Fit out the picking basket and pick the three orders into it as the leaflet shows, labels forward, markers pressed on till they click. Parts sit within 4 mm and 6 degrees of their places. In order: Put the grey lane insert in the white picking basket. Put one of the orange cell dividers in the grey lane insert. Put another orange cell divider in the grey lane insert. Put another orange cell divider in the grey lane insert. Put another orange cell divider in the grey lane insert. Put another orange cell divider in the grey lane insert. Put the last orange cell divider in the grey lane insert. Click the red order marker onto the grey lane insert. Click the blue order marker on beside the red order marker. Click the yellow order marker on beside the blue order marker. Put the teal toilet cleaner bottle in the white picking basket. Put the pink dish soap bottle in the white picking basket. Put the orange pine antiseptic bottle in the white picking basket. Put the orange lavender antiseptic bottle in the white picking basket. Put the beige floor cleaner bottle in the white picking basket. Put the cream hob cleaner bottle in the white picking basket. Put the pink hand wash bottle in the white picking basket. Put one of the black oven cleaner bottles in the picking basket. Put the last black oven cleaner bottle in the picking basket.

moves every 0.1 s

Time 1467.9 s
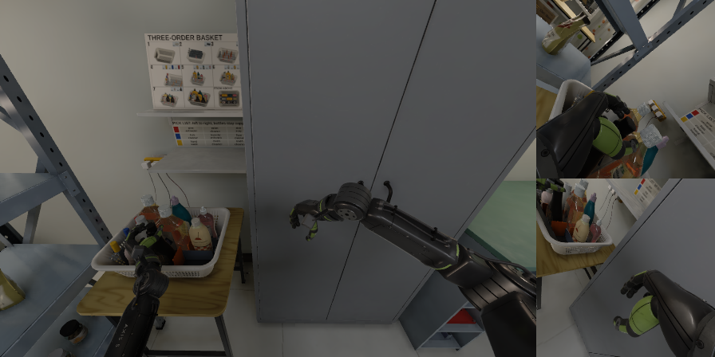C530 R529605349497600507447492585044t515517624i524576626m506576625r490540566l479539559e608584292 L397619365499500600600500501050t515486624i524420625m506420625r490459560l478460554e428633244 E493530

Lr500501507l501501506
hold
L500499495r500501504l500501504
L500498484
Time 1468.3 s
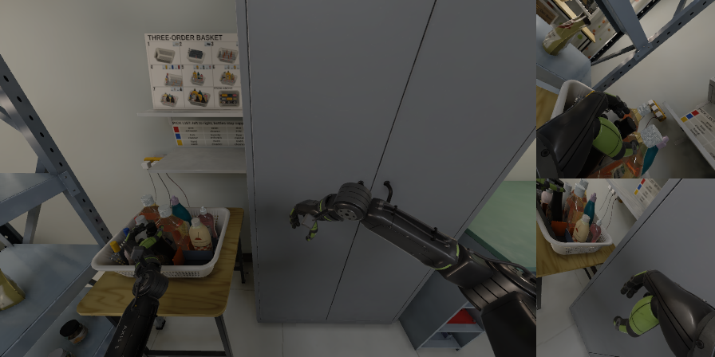C530 R529605349497600507447492585044t515517624i524576626m506576625r490540566l479539559e608584292 L397619364499500600600500501052t515487624i524420625m506420625r490460565l478461559e428633244 E493530

L500496474r500500501
L500495470e503506475
L500495471e508506476
L500495474
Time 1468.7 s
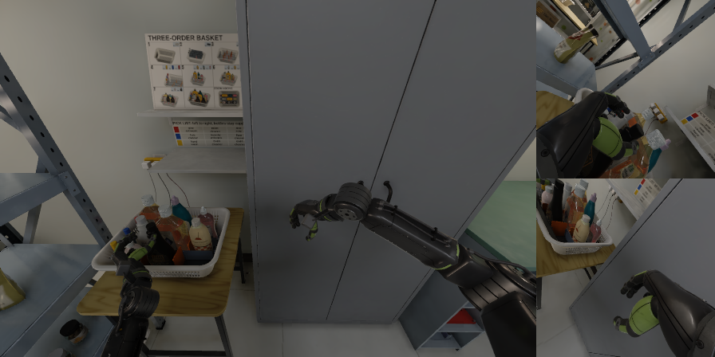C530 R529605349497600507447492585044t515517624i524576626m506576625r490540566l479539559e608584292 L397618352499500600600500501052t515487624i524420625m506420625r490460566l478461560e429636233 E493530

L500496480
L500497490
hold
L500499499
hold
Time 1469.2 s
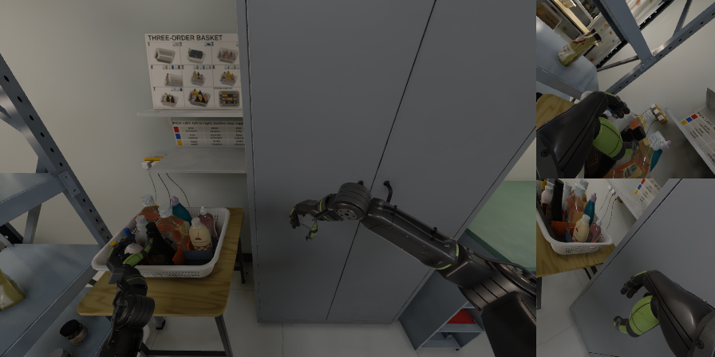C530 R529605349497600507447492585044t515517624i524576626m506576625r490540566l479539559e608584292 L397617348499500600600500501052t515487624i524420625m506420625r490460566l478461560e430636228 E493530

R502496497 L501501494499500500500
R506490494500501501500 L504506484497502500500
R511484491501502502500 L507513474495504500500
R515478488501502502500 L511522468492507501500e488495461
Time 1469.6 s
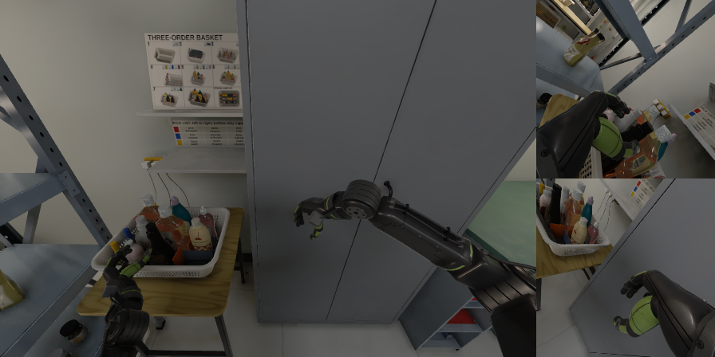C530 R533600346495600508449490586044t515517624i524576626m506576625r490540566l479539559e610583290 L400622340503506600600500497052t515487624i524420625m506420625r490460566l478461560e429636220 E493530

R518475486500502502500 L514529467489509501500e483491458
R519473486500503502500 L515533467489509501500e484488460
R519473487501503503500 L515534468489509501500
R519473486501503503500 L516533468488510501500
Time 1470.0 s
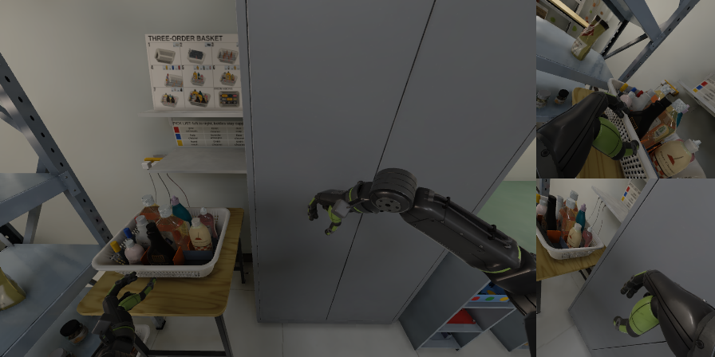C530 R541589341491599510453487588044t515517624i524576626m506576625r490540566l479539559e618577285 L407637326517524596599500483052t515487624i524420625m506420625r490460566l478461560e422631203 E493530

R519473486500503502500 L516532468488510501500
R519472486500503502500 L515533467489509501500e487483470
R520472485501503503500 L515534467488509502500
R520472485501502503500 L515533468488510502500
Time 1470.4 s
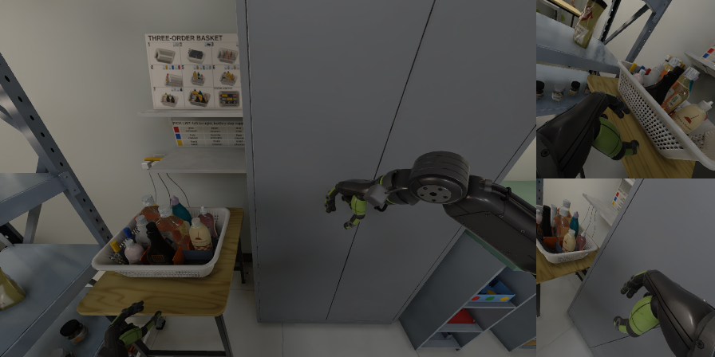C530 R549577335488599511458484589044t515517624i524576626m506576625r490540566l479539559e624571277 L415652311529541587595498469052t515487624i524420625m506420625r490460566l478461560e417624190 E493530

R519473486500502502500 L516532468489510501500
R519473486500503502500 L516534468488509501500e489483484
R519473486500503503500 L515534469488509501500e487483488
R519474485500503503500 L515533469488509501500e488486491
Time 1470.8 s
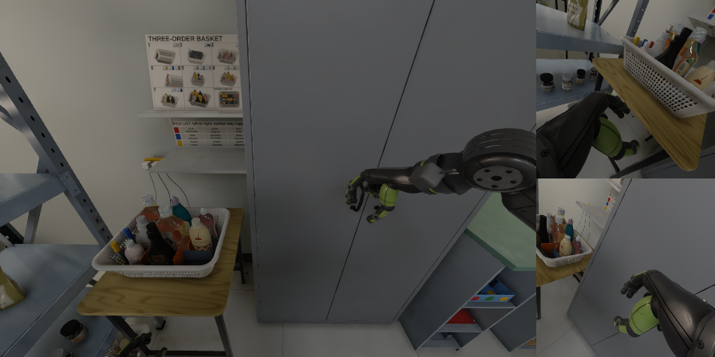C530 R558565329484598512462482591044t515517624i524576626m506576625r490540566l479539559e629565269 L422668297540555573590493457052t515487624i524420625m506420625r490460566l478461560e412617182 E493530

R519475484501503503500 L516534469488509501500e489488493
R519475482501504503500 L516534468488510501500
R518476480501504504500 L516533469488510501500
R518478478501504504500 L516534469488509501500
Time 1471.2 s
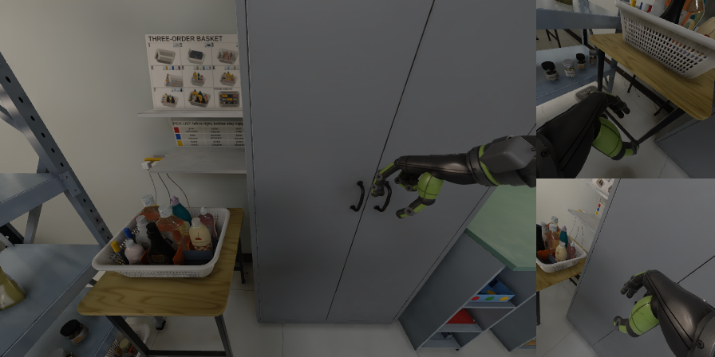C530 R566555320480597515469479593044t515517624i524576626m506576625r490540566l479539559e634558256 L430684283548568555583485446052t515487624i524420625m506420625r490460566l478461560e408612180 E493530

R518479477501504504500 L515534469488509501500
R517480476501504504500e504482451 L515534469488509501500e489497507
R517482475501505504500e501487450 L516534470488509501500
R516484474501505505500 L516534471488510501500
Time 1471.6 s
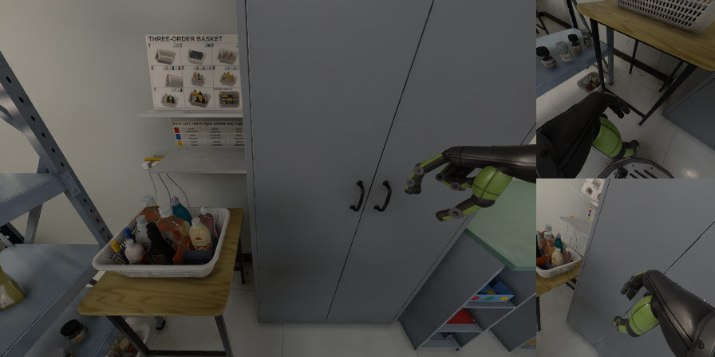C530 R574547310475595519477475594044t515517624i524576626m506576625r490540566l479539559e635550235 L438700268553577536575476439052t515487624i524420625m506420625r490460566l478461560e405611182 E493530

R516485473501505505500 L516535470488510501500
R515485472502505505500 L516534470488509501500
R515486471502506505500 L516535470488509501500
R515487472501506504500 L516535471488510501500
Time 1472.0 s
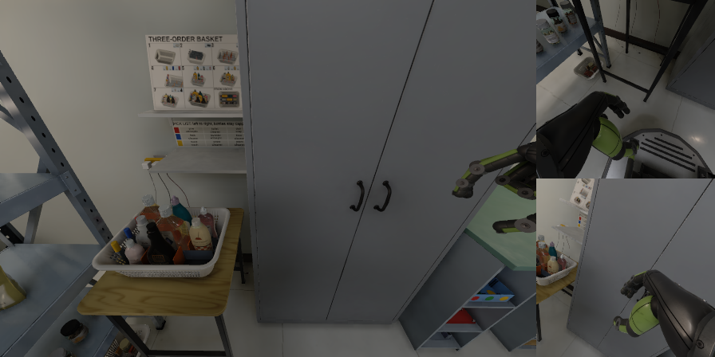C530 R581540297469592525488470595044t515517624i524576626m506576625r490540566l479539559e632550215 L445716254556582514567466434052t515487624i524420625m506420625r490460566l478461560e405614186 E493530

R515487472501505504500 L516534470488510501500
R514487472501505505500 L516534471488509501500e502512519
R514487473501505505500 L517534471487509501500
R513488475501505504500 L516534471488509502500
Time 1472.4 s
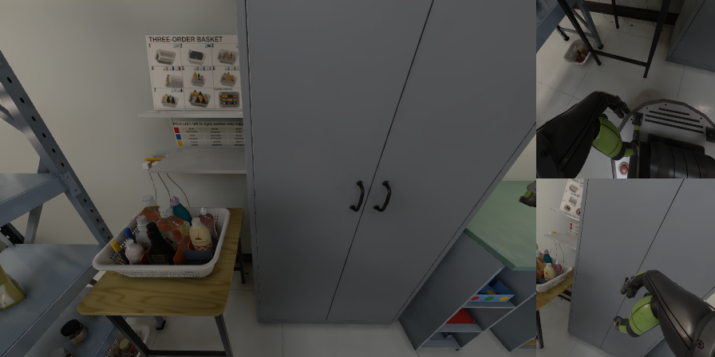C530 R587535285465589530498468595044t515517624i524576626m506576625r490540566l479539559e628555203 L453731240555583490558454432052t515487624i524420625m506420625r490460566l478461560e406620194 E493530

R511490479501504504500 L515531474489508502500
R508491483500503503500 L512525479491507501500
R505494489500502502500 L507516486494505501500
R502497496 L503507494
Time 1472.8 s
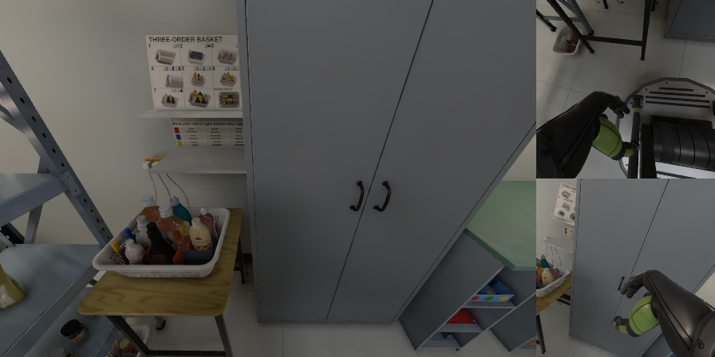C530 R591532278462587532503466594044t515517624i524576626m506576625r490540566l479539559e625558198 L457741231552582477552448433052t515487624i524420625m506420625r490460566l478461560e412625200 E493530

L501501499
hold
hold
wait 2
R498500503 L499500501
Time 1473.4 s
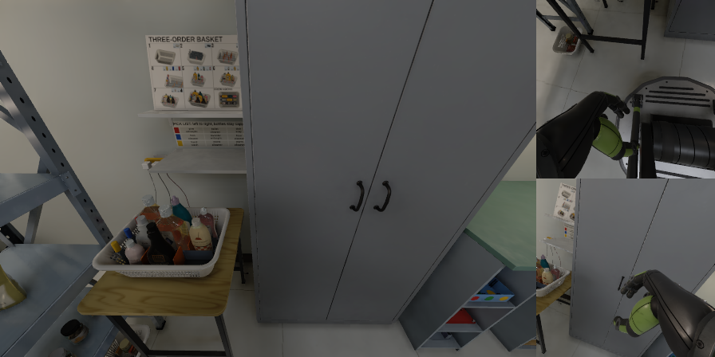C530 R591532278463587532503467594044t515517624i524576626m506576625r490540566l479539559e625558198 L458741231552582476553448433052t515487624i524420625m506420625r490460566l478461560e412626200 E493530

hold
hold
R499499502 L500500501
hold
hold
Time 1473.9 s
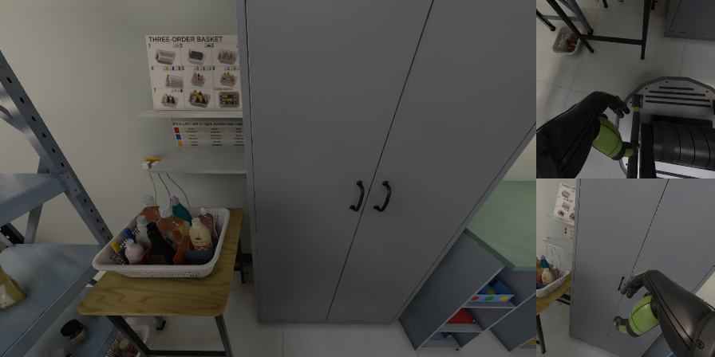C530 R591532278463587532503467594044t515517624i524576626m506576625r490540566l479539559e625558198 L458741231552582476553448433052t515487624i524420625m506420625r490460566l478461560e412626200 E493530

B501501502
B502502507
B503504514
L499500501 B505507521
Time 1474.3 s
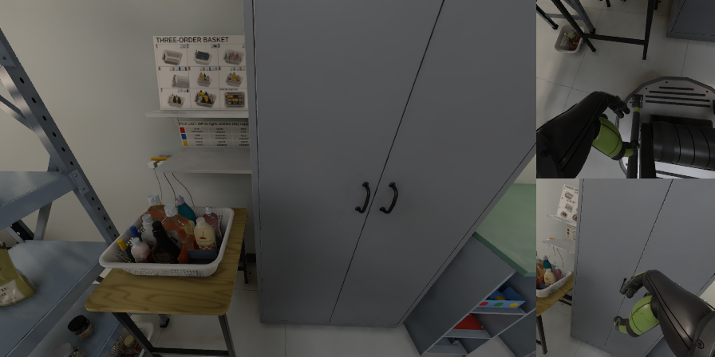C530 R591532278462587532503467594044t515517624i524576626m506576625r490540566l479539559e625558197 L457741231552582476553448433052t515487624i524420625m506420625r490460566l478461560e412626201 E493530

B508510527
B510512534
B511513540
B512516547
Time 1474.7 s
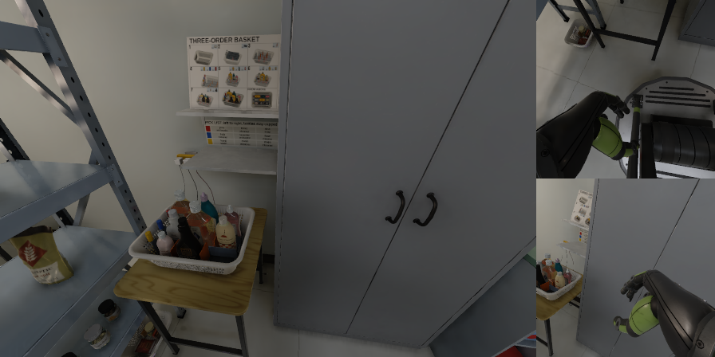C530 R591532279463587532503467594044t515517624i524576626m506576625r490540566l479539559e625558195 L457741231552582476553448433052t515487624i524420625m506420625r490460566l478461560e412626201 E493530

B513518552
B515519557
B516521562
B517523567
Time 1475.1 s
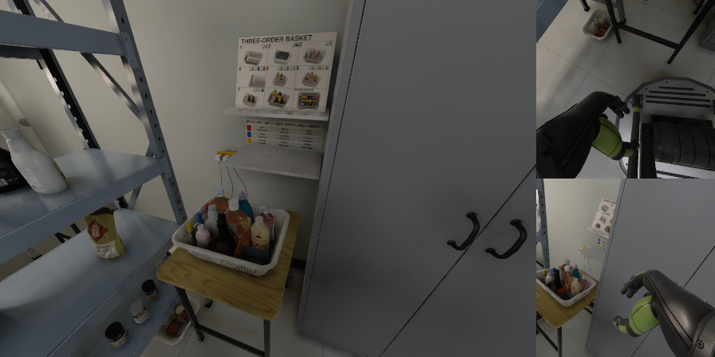C530 R591532278462587532503467594044t515517624i524576626m506576625r490540566l479539559e625558194 L457741231552582476553448433052t515487624i524420625m506420625r490460566l478461560e412626202 E493530

B518525571
B519526574
B519526576
B520527579
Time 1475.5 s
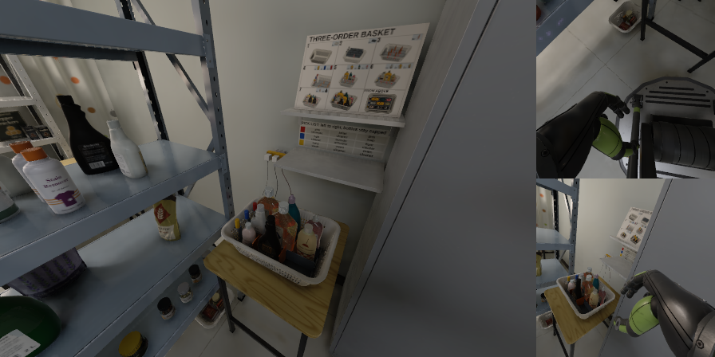C530 R591532278463587532503467594044t515517624i524576626m506576625r490540566l479539559e626558193 L457741231552582476553448433052t515487624i524420625m506420625r490460566l478461560e413626202 E493530

B520528581
B520528582
B520529582
B521529582
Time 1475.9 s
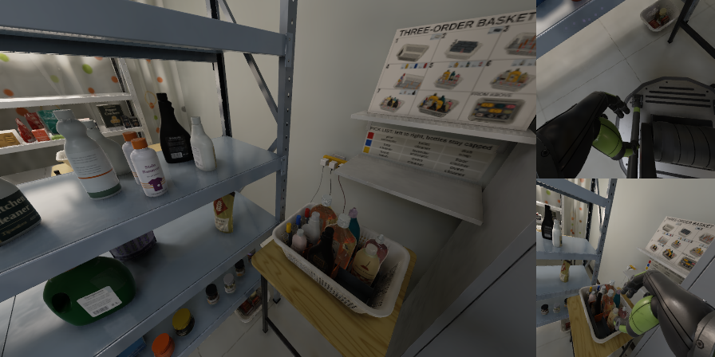C530 R591532278462587532503467594044t515517624i524576626m506576625r490540566l479539559e626558193 L457741231552582476553448433052t515487624i524420625m506420625r490460566l478461560e413626202 E493530

B521528582
B520528581
B520528580
B519527577
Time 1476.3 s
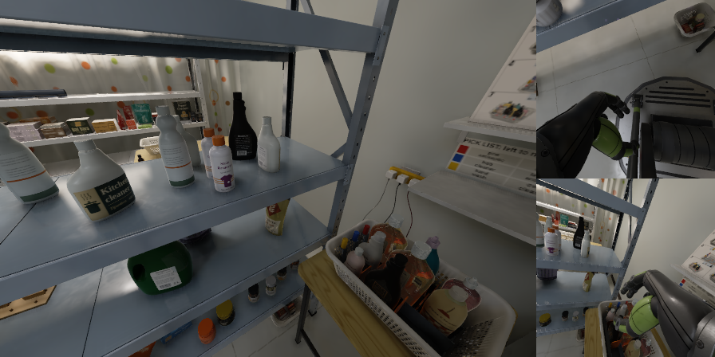C530 R591532278462587532503467594044t515517624i524576626m506576625r490540566l479539559e626558193 L457741231552582476553448433052t515487624i524420625m506420625r490460566l478461560e413626202 E493530

B519525574
B518524570
B517523566
B516522562
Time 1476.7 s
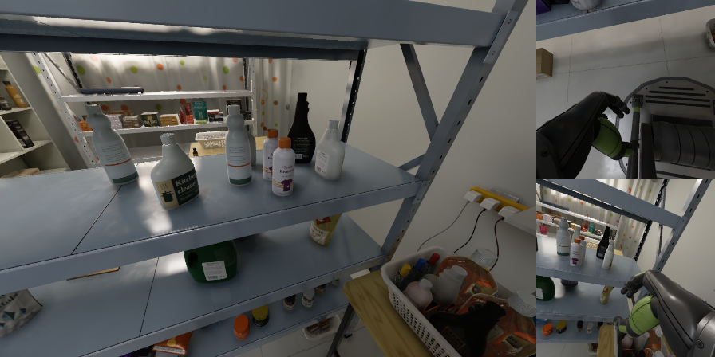C530 R591532278463587532503467594044t515517624i524576626m506576625r490540566l479539559e626558194 L458741231552582476553448433052t515487624i524420625m506420625r490460566l478461560e413626201 E493530

B515519557
B513518553
B512516547
B511514541
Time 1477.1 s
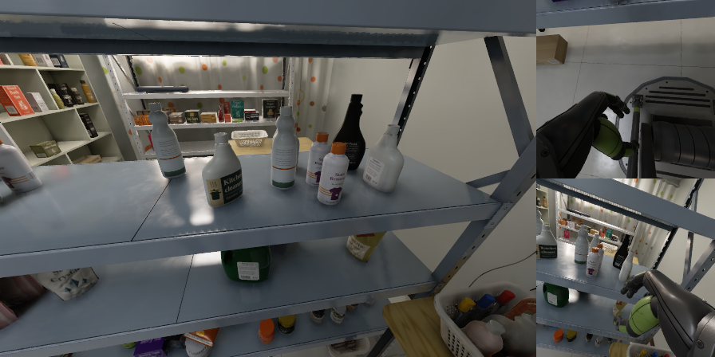C530 R591532278463587532503467594044t515517624i524576626m506576625r490540566l479539559e626558195 L458741231552582476552448433052t515487624i524420625m506420625r490460566l478461560e413626201 E493530

B509511535
B507509528
B506507521
B504505515
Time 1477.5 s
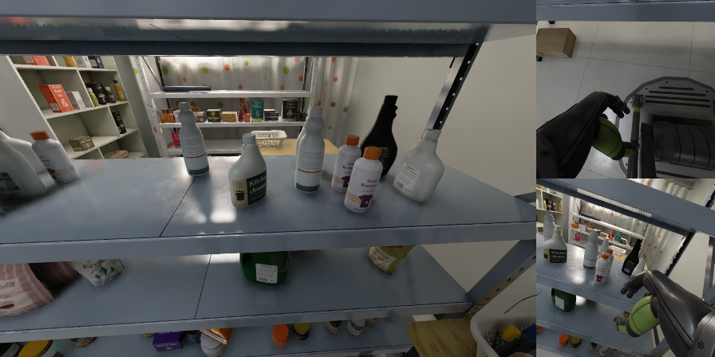C530 R591532278463587532503467594044t515517624i524576626m506576625r490540566l479539559e625558197 L458741231552582476552448433052t515487624i524420625m506420625r490460566l478461560e413626200 E493530

B502503508
hold
hold
hold
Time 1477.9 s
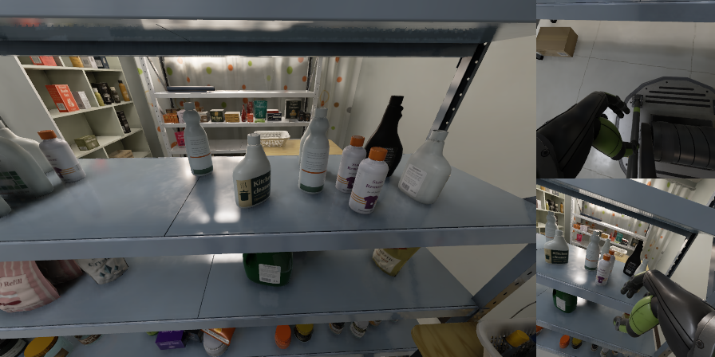C530 R591532278463587532503467594044t515517624i524576626m506576625r490540566l479539559e625558198 L458741231552582476553448433052t515487624i524420625m506420625r490460566l478461560e412626200 E493530

hold
hold
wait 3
Rt500499501i500501500
Rt500493502i500509502m500505501r500499505l500500501
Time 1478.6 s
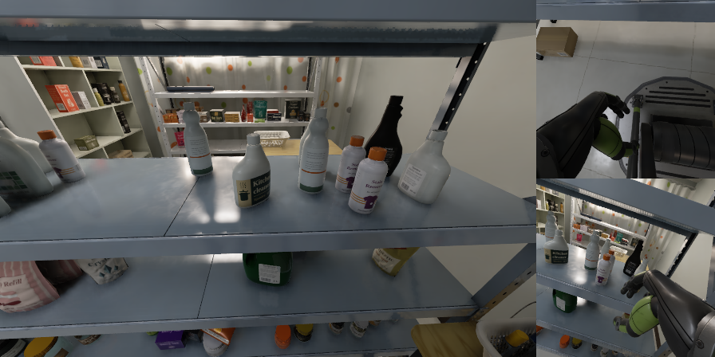C530 R591532278463587532503467594044t515517624i524576626m506576625r490540566l479539559e625558198 L457741231552582476553448433052t515487624i524420625m506420625r490460566l478461560e412626200 E493530

Rt500483502i499516502m499515502r499502527l501498514
Rt500476499i498524499m498524501r496528551l499510538
Rt501478497i498521497m498524499r497555549l494542546
Ri498513497r498563526l492564527
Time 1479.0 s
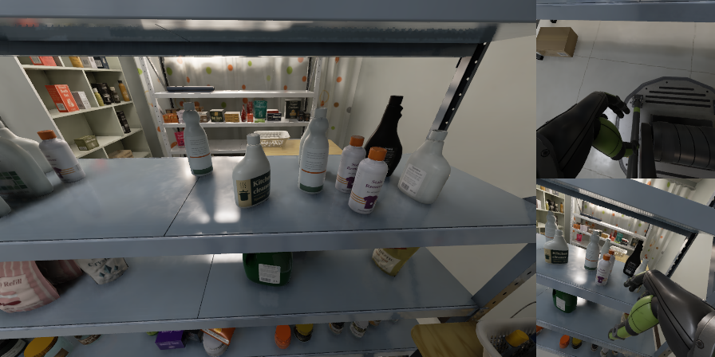C530 R591532278463587532503467594091t515494625i522601626m505599627r487564617l478549599e625558198 L457741231552582476553448433052t515487624i524420625m506420625r490460566l478461560e412626200 E493530

Rr501535506l495551506
Rr501516498l499527494
Rm500501500r500507499l500509496
R501499503501501502500t500511501i500486501m500488500r500491499l500492504
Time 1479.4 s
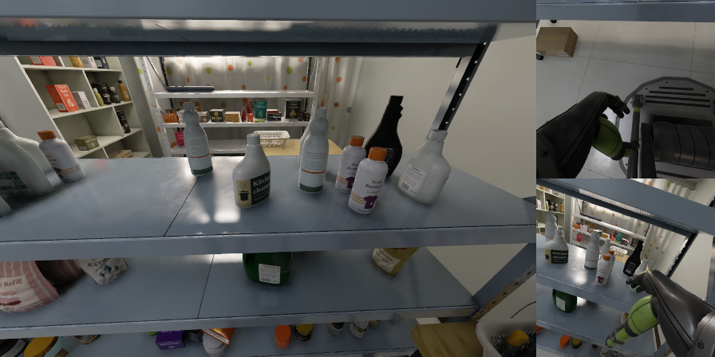C530 R591532278463587532503467594096t515488623i521606624m504606625r488604622l472602603e625558198 L457741231552582476553448433052t515487624i524420625m506420625r490460566l478461560e412626200 E493530

R506498507502504506500i500485501m500488500r500490499l500491504
R512497511503507510500t500514501i500487500m500489500r500490499l500491504
R515497514504508514500t499512500i500496500m500489500r500496500l500493502
R516497515505509515500t499505500i500495500m500495500r500495500
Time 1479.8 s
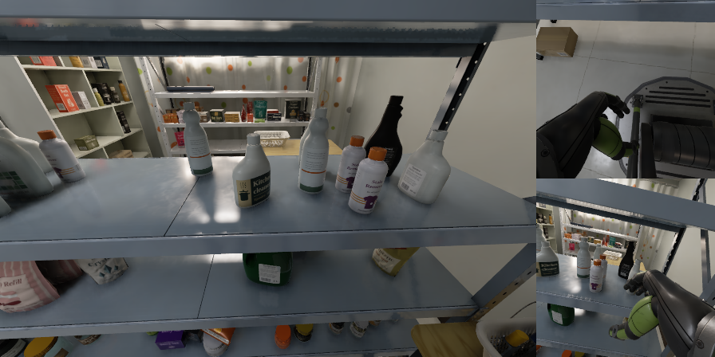C530 R595531283453579539516464592072t515503625i521590625m504591626r488592621l472592608e624561196 L458741231552582476553448433052t515487624i524420625m506420625r490460566l478461560e412626200 E493530

R517497515505509515500t500505500m500495500r500495500
R516497515505509515500t500503500i500498500m500500499r500495500
R516497515505510515500t501510500i500496500m500498500
R515497515504510515500t500503500i500498500
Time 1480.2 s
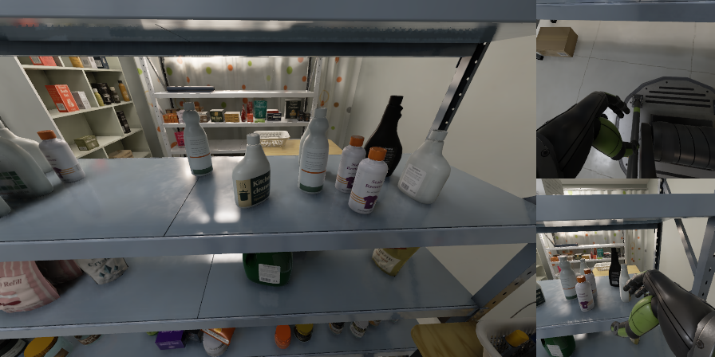C530 R603529289443563552537464585062t515510625i521586625m504587625r488586622l472588609e622565194 L457741231552582476553448433052t515487624i524420625m506420625r490460566l478461560e412626200 E493530

R515497515505509515500t500498500i501500500m500498500
R515498515505509515500i500502500
R515498515505510515500t500497500i500501500
R515497515504510515500
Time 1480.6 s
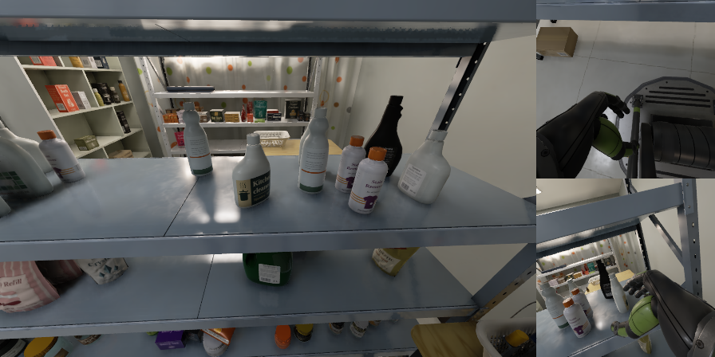C530 R610527296438545564557469576062t515508625i521585625m504586625r488586622l472588609e621566192 L457741231552582476553448433052t515487624i524420625m506420625r490460566l478461560e412626200 E493530

R515497516505509515500
R514497516505509515500
R514498515505510515500
R514498515505510514500
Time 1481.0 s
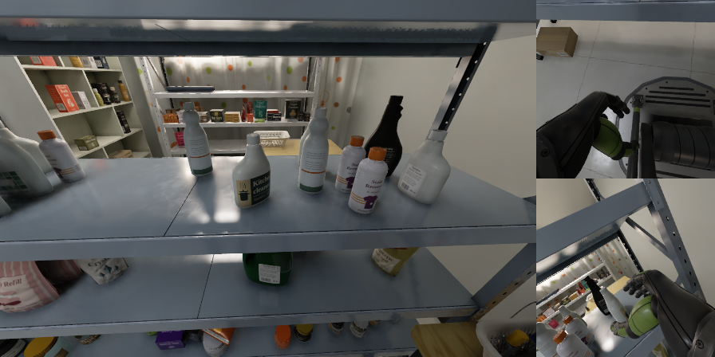C530 R617526303440525576573480565062t515508625i521585625m504586625r488586622l472588609e619563190 L457741231552582476553448433052t515487624i524420625m506420625r490460566l478461560e412626200 E493530

R513497515504509515500
R514497518504509515500e501485500
R515498523505509515500e501474503
R514499529504507512500e501458508
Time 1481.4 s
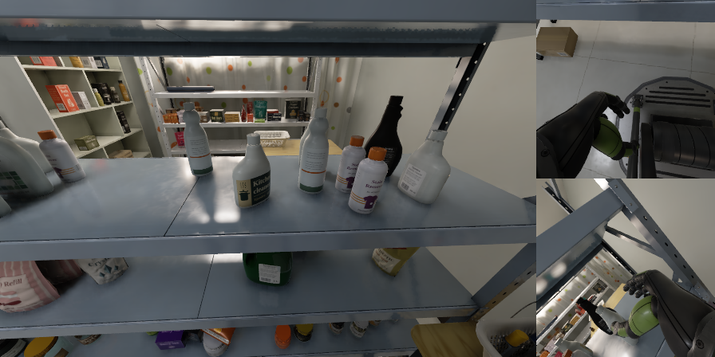C530 R624524311447507585584494553062t515508625i521585625m504586625r488586622l472588609e619554190 L457741231552582476553448433052t515487624i524420625m506420625r490460566l478461560e412626200 E493530

R513500535503504508500e505455518
R510501540502501505500
R508502542500499503500
R509502542500499501500
